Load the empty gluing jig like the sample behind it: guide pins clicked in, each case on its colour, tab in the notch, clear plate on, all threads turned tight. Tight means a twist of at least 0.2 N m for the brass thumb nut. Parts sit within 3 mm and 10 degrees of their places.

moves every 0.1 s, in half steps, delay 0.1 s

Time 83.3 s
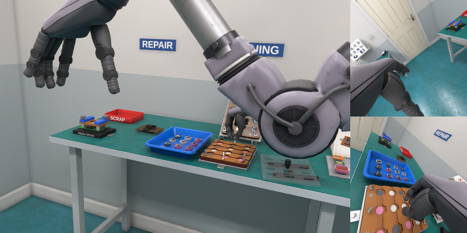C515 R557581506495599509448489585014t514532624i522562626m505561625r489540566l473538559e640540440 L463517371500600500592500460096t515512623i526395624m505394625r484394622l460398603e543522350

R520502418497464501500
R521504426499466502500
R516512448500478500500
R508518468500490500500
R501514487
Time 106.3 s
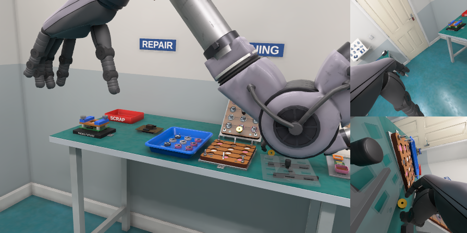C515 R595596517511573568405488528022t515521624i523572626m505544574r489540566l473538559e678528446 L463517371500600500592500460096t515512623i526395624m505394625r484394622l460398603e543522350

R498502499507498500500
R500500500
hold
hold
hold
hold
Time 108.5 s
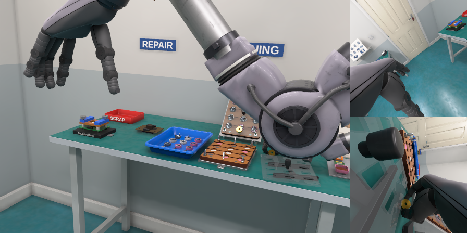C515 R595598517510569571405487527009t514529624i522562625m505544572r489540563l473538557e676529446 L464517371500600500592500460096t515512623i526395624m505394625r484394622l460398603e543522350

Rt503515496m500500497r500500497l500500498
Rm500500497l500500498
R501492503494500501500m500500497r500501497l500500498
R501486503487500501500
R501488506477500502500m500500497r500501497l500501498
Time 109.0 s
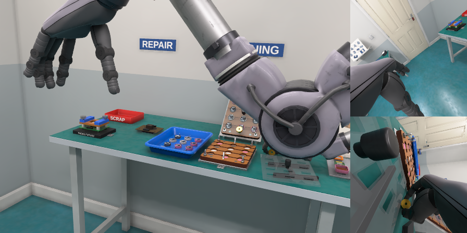C515 R595598518510571569405487527009t514529624i522562625m505544567r489540559l473538554e676528446 L463517370500600500592500460096t515512623i526395624m505394625r484394622l460398603e543522350

R501492506469500504500
R500494507464500506500t504515496m500500497r500501498l500501498
R500496507464500506500
R501496506462500504500
R501496506461500506500m500501499r500501499l500501499
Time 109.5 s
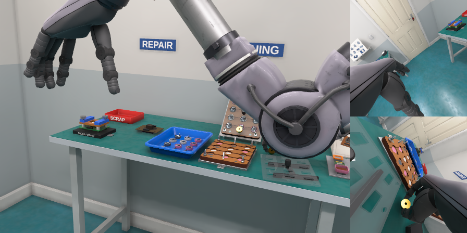C515 R595596518506589546405491530009t514529624i522562625m505544563r488542556l472539552e679525451 L463517371500600500592500460096t515512623i526395624m505394625r484394622l460398603e543522350

R500498507461500506500
R502498508462502504500
R500498507459502505500
R502498508461500506500
R502498508461500506500
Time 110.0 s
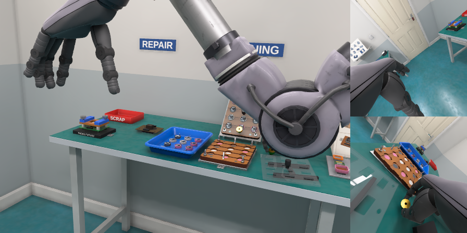C515 R595596519502599513405497533009t515529624i522562625m505545563r488543555l472540551e681517466 L463517371500600500592500460096t515512623i526395624m505394625r484394622l460398603e543522350

R502498508462500504500
R500500507459500505500
R500500507462502504500
R500498507469502504500
R501500503476500504500
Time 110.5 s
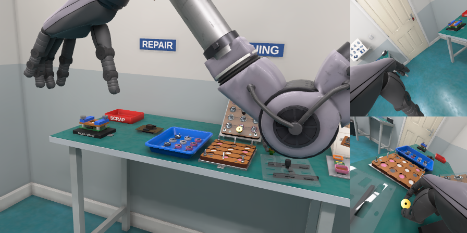C515 R595596520496597478406504532009t515529624i522562625m505545563r488543555l472540551e676507482 L463517371500600500592500460096t515512623i526395624m505394625r484394622l460398603e543522350

R502500501482500503500
R499500502485500502500
R501500503487500501500
R499500502490500501500
hold
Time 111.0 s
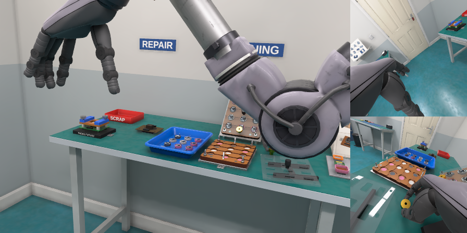C515 R595596520495594466405506532009t515529624i522562625m505545563r488543555l472540551e673507484 L463517371500600500592500460096t515512623i526395624m505394625r484394622l460398603e543522350

hold
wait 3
R500502500
R500506500
R500510500
R500510500
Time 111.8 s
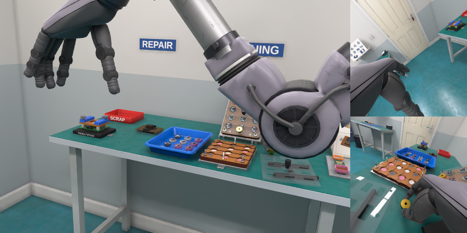C515 R595597520495593465405507532009t515529624i522562625m505545563r488543555l472540551e672508484 L464517371500600500592500460096t515512623i526395624m505394625r484394622l460398603e543522350

R502508501
hold
R500500500
hold
hold
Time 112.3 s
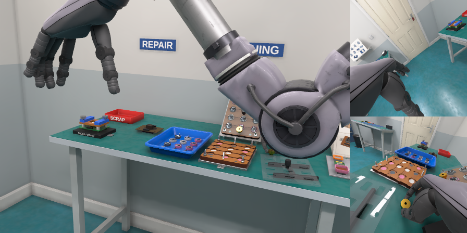C515 R595598520495593465405506532009t515529624i522562625m505545563r488543555l472540551e672509484 L463517371500600500592500460096t515512623i526395624m505394625r484394622l460398603e543522350

hold
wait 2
Rt502511498i499490497
R502500501t501503499i500497499
Rt500499500i500501500
hold
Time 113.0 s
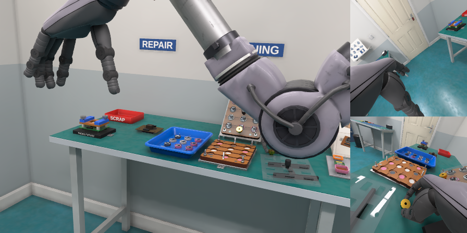C515 R595598520495593465405507532010t515528624i522562625m505545563r488543555l472540551e672509484 L463517371500600500592500460096t515512623i526395624m505394625r484394622l460398603e543522350

Rt500499500i500501500
Rt500499500
Rt500497500i500503500
R500498500499500502500t501493500i501507500m500499504r500499503l500499503
R500484500i501508500m500498507r500498506l500499504
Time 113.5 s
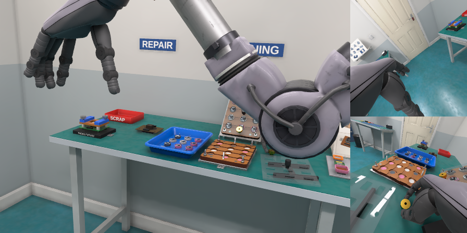C515 R596598520495593465405507532014t515526624i522564626m505545563r488543555l472540551e672509484 L463517371500600500592500460096t515512623i526395624m505394625r484394622l460398603e543522350

R502468504t500501500i500501500m500498508r500498508l500499504
R514460516507494500500t499500500i500501500m500500506r500498506l500499505
R526460530516488501500t500501500m500501505r500499505
R540462549525484501500t500499500i500502500l500499503
R549466561529480502500l500499502
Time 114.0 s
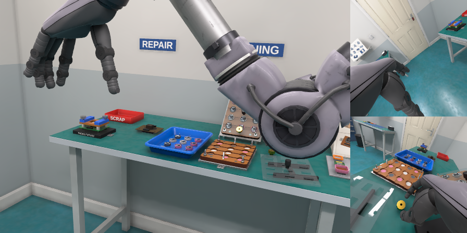C515 R599589525496596471404504527020t515522624i523570626m505543573r489540565l473538558e677494492 L463517371500600500592500460096t515512623i526395624m505394625r484394622l460398603e543522350

R547476565531478500500
R541488566531480500500
R540498568531480500500
R542504569531478500500
R538508571531478500500
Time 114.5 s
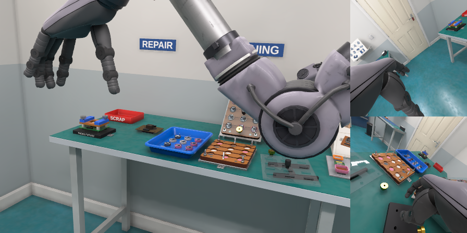C515 R610586541498600495401498511021t515522624i523571626m505544574r489540566l473537559e676485497 L463517371500600500592500460096t515512623i526395624m505394625r484394622l460398603e543522350

R532512565526482500500
R517520548516490501500
R505522534
R499518516
hold
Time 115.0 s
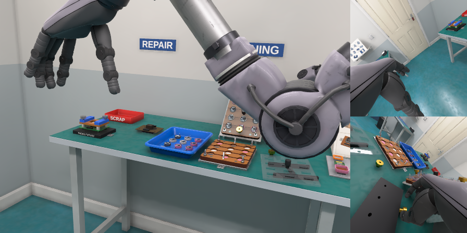C515 R616589556496599513400497498021t515522624i523571626m505544574r489540566l473537559e671494495 L464517371500600500592500460096t515512623i526395624m505394625r484394622l460398603e543522350

hold
hold
hold
hold
hold
R498510511
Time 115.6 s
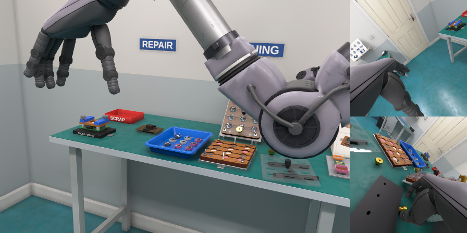C515 R616590557497599513400497498021t515522624i523571626m505544574r489540566l473537559e670495495 L463517371500600500592500460096t515512623i526395624m505394625r484394622l460398603e543522350

R497522520
R495530523
R497530520
R498526515501500498500
R498522511t500502500i500498500
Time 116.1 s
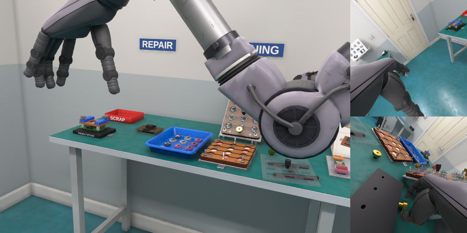C515 R616597562497599513400497498021t515522624i523571626m505544574r489540566l473537559e658504494 L463517371500600500592500460096t515512623i526395624m505394625r484394622l460398603e543522350

R499514506t500505500i500495500
R499508502t500505500
Rt500505500i500495500
Rt500504500i500495500
Rt500504500i500495500
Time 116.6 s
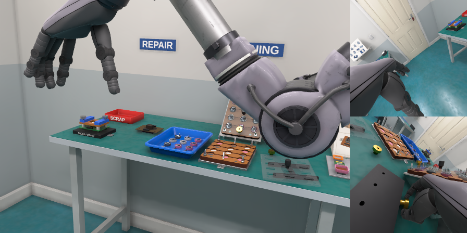C515 R616599562497599513400497498012t515528624i522566626m505544574r489540566l473537559e654506494 L464517371500600500592500460096t515512623i526395624m505394625r484394622l460398603e543522350

Rt500502500i500497500
Rt501505498i500495498
Rt501510497i499490497m500500497r500500498l500500498
Rt501515496i499487495r500500497
Rt501514496m500500497l500500497
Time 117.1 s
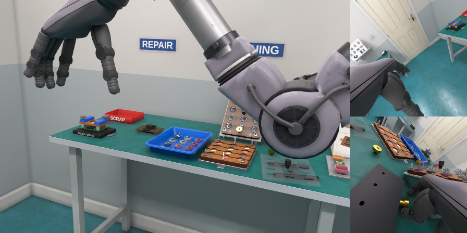C515 R616599562497599513400498498009t515529624i522563625m505544572r489540565l473537559e654506494 L463517371500600500592500460096t515512623i526395624m505394625r484394622l460398603e543522350

Rt502514496i499486495m500500497r500500497
Rm500500497r500500497l500500498
Rt504514496m500500497l500500498
R500492500m500500497r500500497l500500498
R500486500
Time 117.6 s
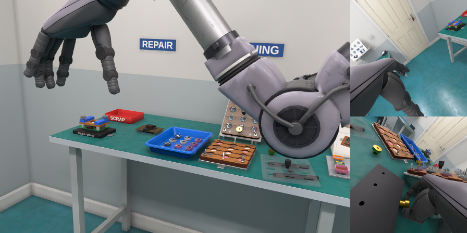C515 R615599562497599513400497498008t514530624i522563625m505544568r489540560l473537555e654506494 L463517371500600500592500460096t515512623i526395624m505394625r484394622l460398603e543522350

R504480498m500500497r500501497l500501498
R504476490
R505474484
R506476480m500501498r500501499l500501498
R504478482
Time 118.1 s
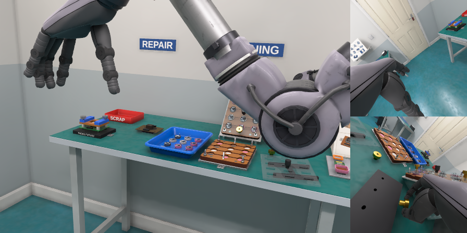C515 R616593560498599514400498498008t514530624i522563625m505544564r488541557l473538553e663501494 L464517371500600500592500460096t515512623i526395624m505394625r484394622l460398603e543522350

R502482482501498498500
R501488484506494487500r500501499l500501499
R499494487513492475500
R496496491520494472500
R496496491524496477500
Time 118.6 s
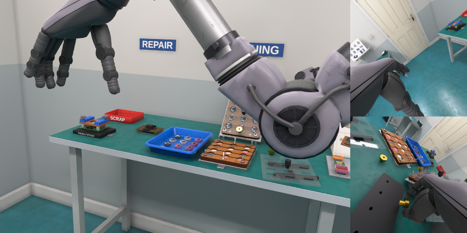C515 R617590556509598520401510494009t514530624i522563625m505545563r488542556l472540551e672494495 L463517371500600500592500460096t515512623i526395624m505394625r484394622l460398603e543522350

R498496492524500484500
R498496492524504489500
R500498493523508493500
R501498491524510496500
R501500491523512500500
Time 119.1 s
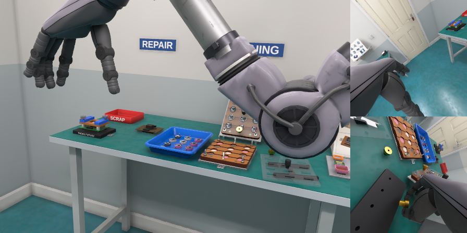C515 R617588555522589540403523502009t514530624i522563625m505545563r488542556l472540551e679496489 L463517371500600500592500460096t515512623i526395624m505394625r484394622l460398603e543522350

R500500493524514503500
R500500493525516506500
R503500492525518506500
R503502492524518508500
R500504493525518509500
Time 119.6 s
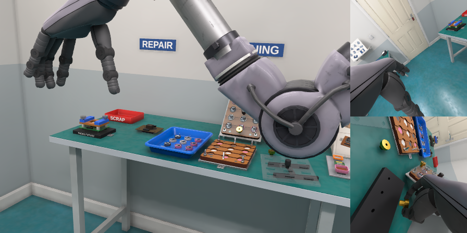C515 R618588553525581553403517519009t514530624i522563625m505545563r488542556l472540551e683502481 L464517371500600500592500460096t515512623i526395624m505394625r484394622l460398603e543522350

R500504493525516509500
R500504493527516510500
R501506494528514508500
R500508493530512509500
R499508490531508510500
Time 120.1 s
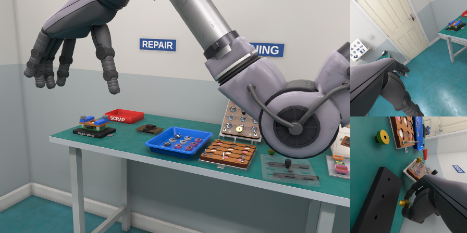C515 R618589552528569567406504535009t514530624i522563625m505545563r488542556l472540551e683511472 L464517371500600500592500460096t515512623i526395624m505394625r484394622l460398603e543522350

R501506491531502510500
R503508492531496507500t504514496r500501500
R503510492529490506500
R503510492526482507500
R503510492525478506500
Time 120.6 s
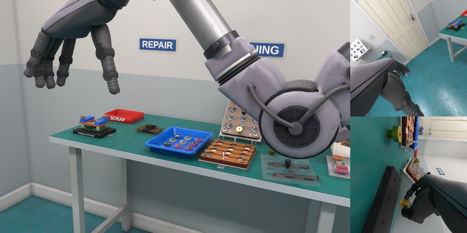C515 R618591550522550584406487532009t515530624i522563625m505545563r488543556l472540551e681517466 L463517371500600500592500460096t515512623i526395624m505394625r484394622l460398603e543522350

R503506495515482502500
hold
R500500500500498500500
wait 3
R500502500
R500506500
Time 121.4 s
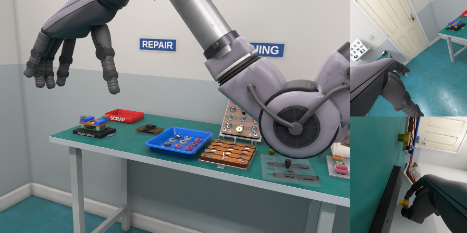C515 R618591549513542590404483522009t515530624i522563625m505545563r488543556l472540551e680517467 L463517371500600500592500460096t515512623i526395624m505394625r484394622l460398603e543522350

R500510500
R500512500
R500510500
hold
hold
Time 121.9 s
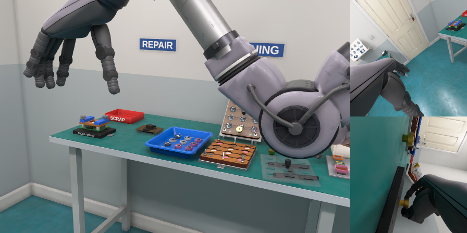C515 R618594549513542590404483521009t515530624i522563625m505545563r488543556l472540551e679518467 L463517371500600500592500460096t515512623i526395624m505394625r484394622l460398603e543522350

R500500500
hold
hold
hold
hold
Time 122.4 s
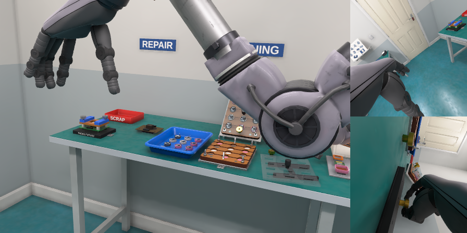C515 R618594549513542590404483522009t515530624i522563625m505545563r488543556l472540551e679518467 L464517371500600500592500460096t515512623i526395624m505394625r484394622l460398603e543522350

hold
Rt501508498i499492498
Rt500501500i500499500
Rt500499500i500501500
hold
Rt501499500i500501500
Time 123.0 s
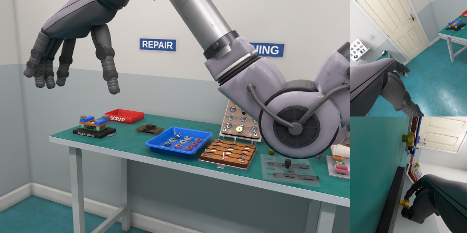C515 R618594549513542590404483522011t514529624i522564626m505545563r488543556l472540551e679518467 L463517371500600500592500460096t515512623i526395624m505394625r484394622l460398603e543522350

Rt501499500i500501500
Rt501496500i501504500
R500498500t501492500i501507500m500499505r500498504l500499504
R498484496t500493500m500498507r500497506l501498505
R498468492500502500500m500498508r500498507l501498506
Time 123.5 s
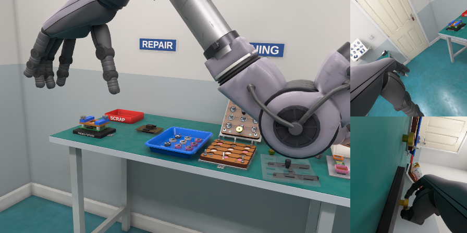C515 R618594549513543590404483522017t515524624i522568626m505545564r488543556l472540551e679518467 L463517371500600500592500460096t515512623i526395624m505394625r484394622l460398603e543522350

R498458485494508501500i500502500m500500506r500499506l500499505
R497458479488516504500t500501500i500499500m500501504
R492458471479526508500i500499500r500500503l500500502
R486460465470536510500m500500502
R472468459465540514500r500500501
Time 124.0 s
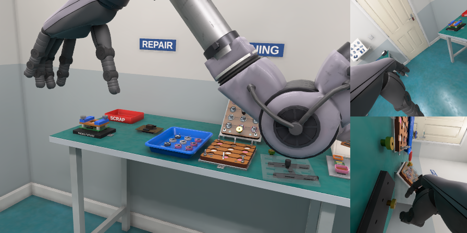C515 R617584545520551584407482533022t515521624i523571626m505544573r489540565l473538559e686514465 L464517371500600500592500460096t515512623i526395624m505394625r484394622l460398603e543522350

R455476455463540517500
R436484455464538520500
R426488456465538523500
R422488458465536525500
R422488463465534525500
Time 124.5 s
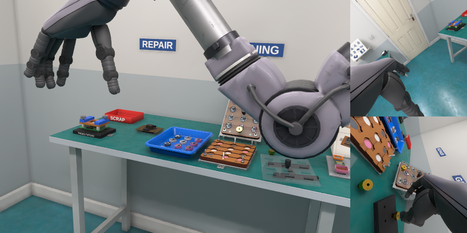C515 R605579533534578553427485567021t515521624i523571626m505543574r489540566l473538559e678524457 L463517371500600500592500460096t515512623i526395624m505394625r484394622l460398603e543522350

R419490475465528525500
R415492489464520527500
R407492510464510532500
R403494527464498534500
R409496535467494534500
